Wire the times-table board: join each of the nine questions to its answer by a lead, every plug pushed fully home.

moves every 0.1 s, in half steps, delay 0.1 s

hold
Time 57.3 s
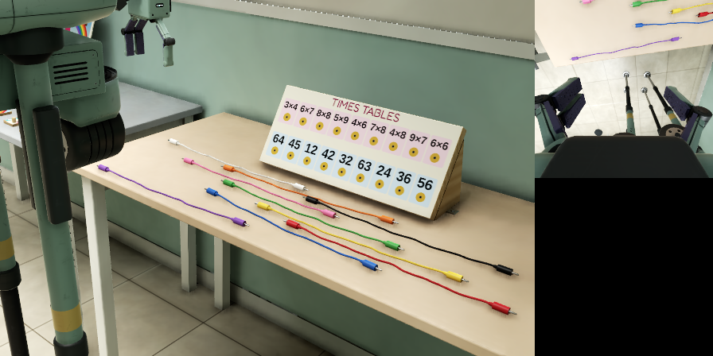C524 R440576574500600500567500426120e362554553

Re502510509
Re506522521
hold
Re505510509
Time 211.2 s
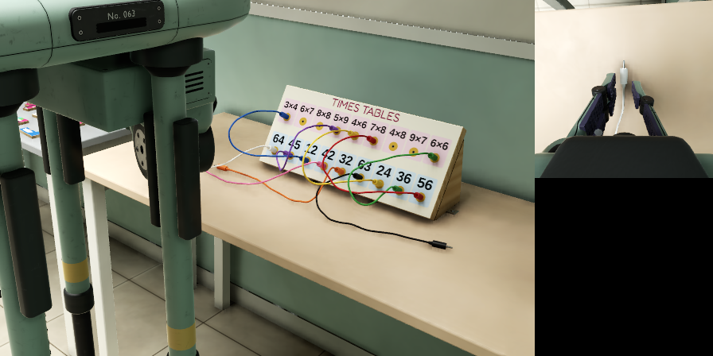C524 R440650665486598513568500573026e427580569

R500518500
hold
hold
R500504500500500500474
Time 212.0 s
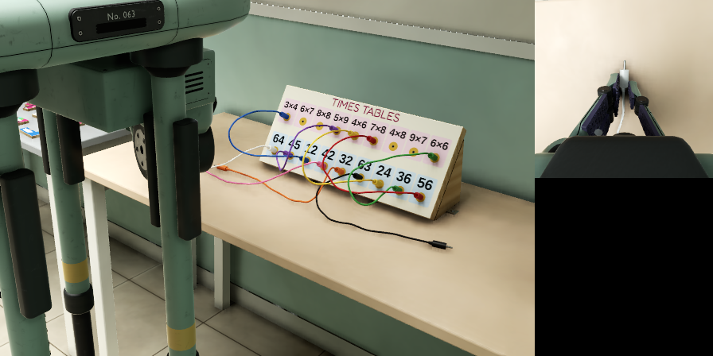C524 R440654665486598513568500573014e427582570

hold
hold
hold
R502486499500502500500
R508456497499506498500
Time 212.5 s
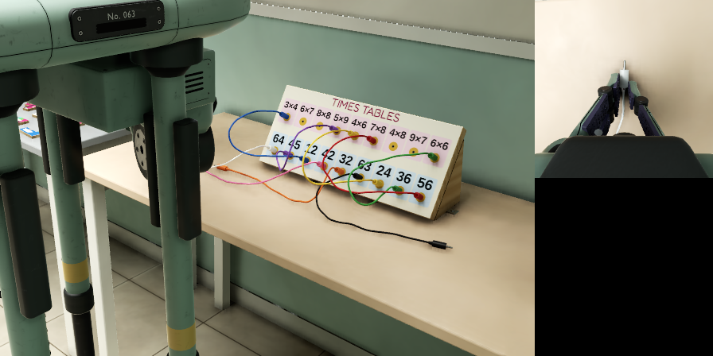C524 R440654665486598513568500573013e427582570

R525426483496518495500
R550412464491532492500e485448484
R571416448488542491500e487444483
R583422441485546491500
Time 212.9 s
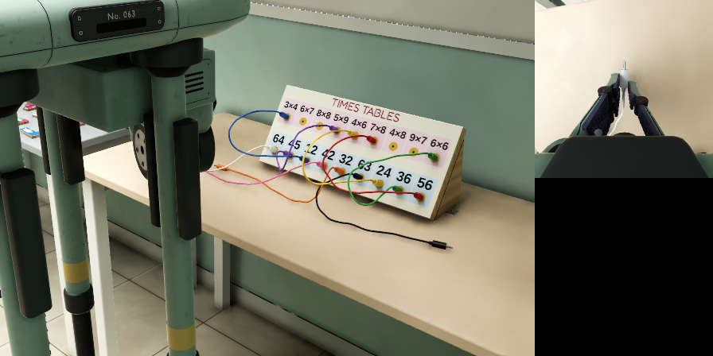C524 R445641661491599512577500564013e424575567

R588426437484546492500
R590428436482546493500
R590432436482546493500e523464500
R591436435482546496500
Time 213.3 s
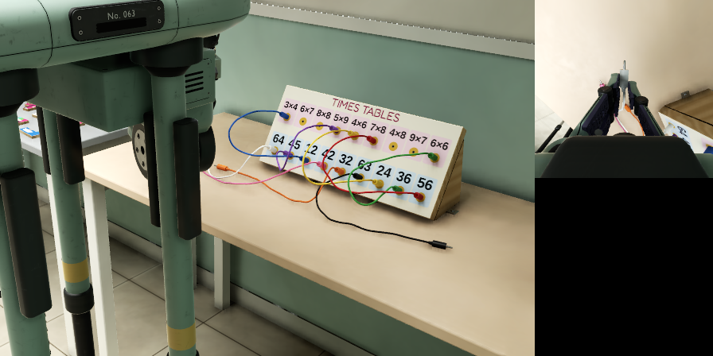C524 R463625648498600504594500535013e424566565

R598440430482546496500
R598452430483544498500e539482511
R601464428482546499500e547484515
R605476424481546502500e553490517
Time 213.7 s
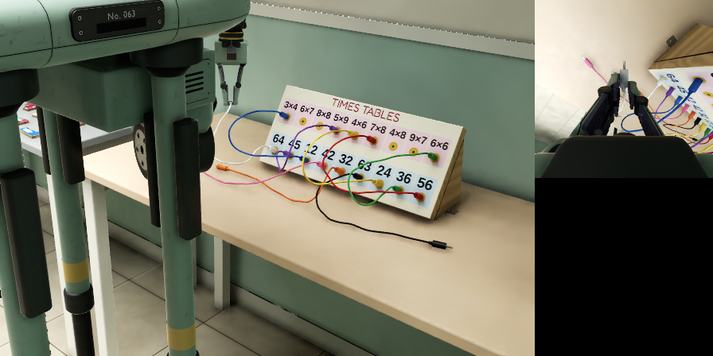C524 R483613634500600492600500502013e430560566

R605488424482546503500e560498519
R605498424482546503500e566502520
R605500427484544505500e573504519
R608502427485546507500e586508520
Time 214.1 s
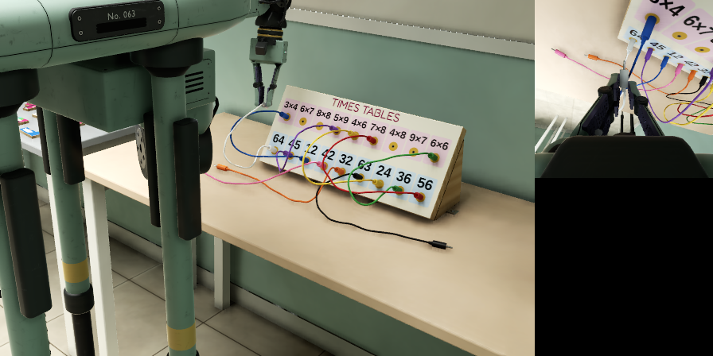C524 R505609617493598481595501468013e442559569

R601512450485544507500e597516518
R585526493488538507500
R564534521491526505500
R545532529
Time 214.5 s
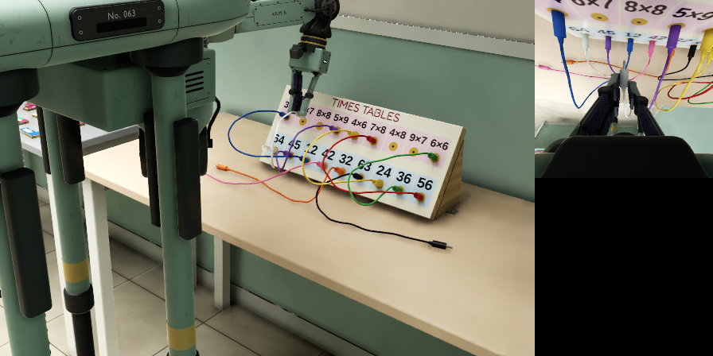C524 R526612608481595475580500441013e463562573

R523520523502504499500
R507508512
hold
hold
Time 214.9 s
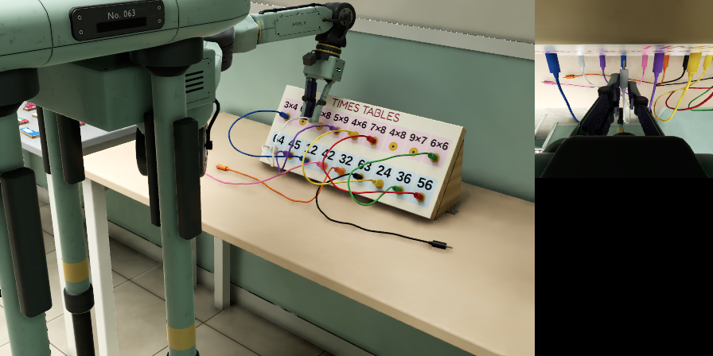C524 R532616612479594474576500436013e473567574

hold
R500500503
R504502505500498500500
R507508510500496500500
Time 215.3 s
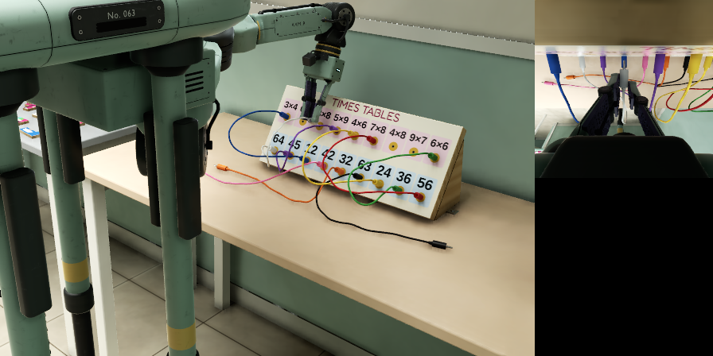C524 R532616612479594475577500436013e473567574

R510510513
R510510513
hold
hold
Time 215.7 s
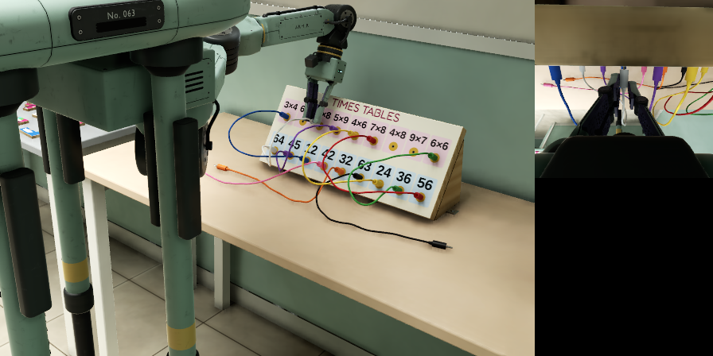C524 R534618614479594474578499437013e476569574

R502502503
hold
R504504505
R505506509
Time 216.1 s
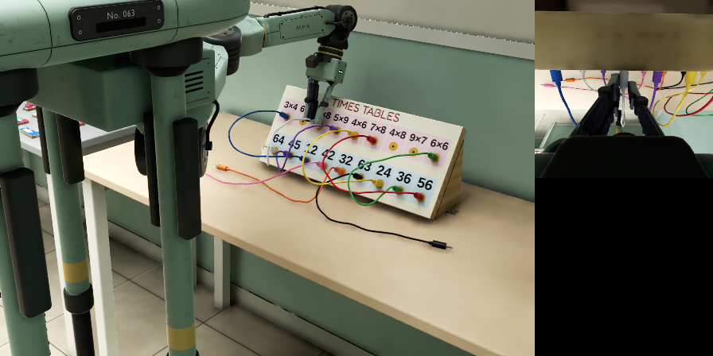C524 R534618615479594474578500437013e477569574

R511510514
R513514517
R513516517
R511514514
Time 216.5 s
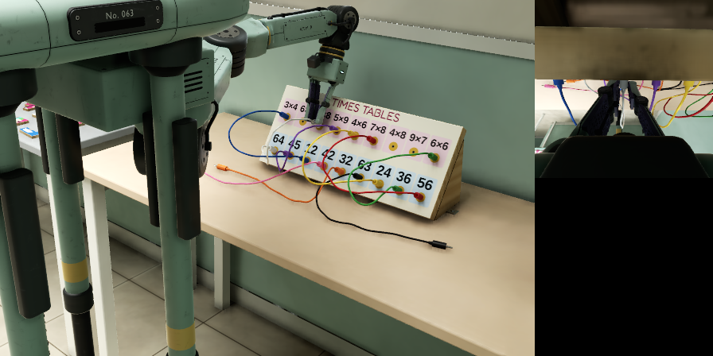C524 R535619616479594473578500437013e480570574

hold
R502504503
R499502498
R498500497
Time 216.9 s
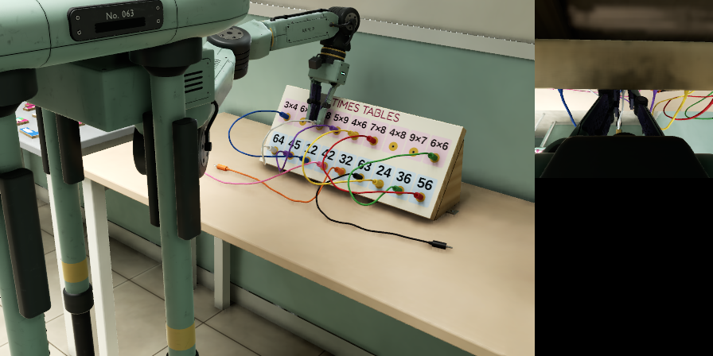C524 R536619617479594474578500437012e481571574

hold
hold
R499500498498500501514
hold
